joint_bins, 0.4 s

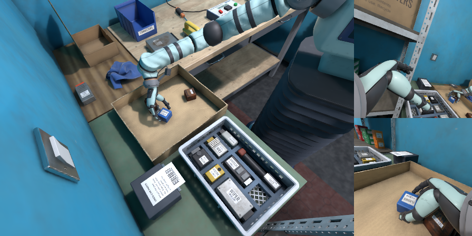R joints 17 54 9 52 121 -85 -3, 449 -526 932, -1 59 -81, 100 1 0, 37, tips 13 5 104, 13 73 105, 5 37 62. L joints 44 53 -29 108 109 -40 51, 489 72 1205, -17 -91 -37, -95 25 -18, 81, tips 13 10 103, 18 -89 104, 3 -89 105. Torso joints 345. Base. Camera 740 -234 1525, -42 -33 -84, -52 85 -7

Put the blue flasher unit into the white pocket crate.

128 128 128 128 128 128 128 91 128 133 128 128 124 128 128 128 128 128 128 128 128 128 128 128 255 128 128 128 128 128 128 128 128 128 128 128 128 128
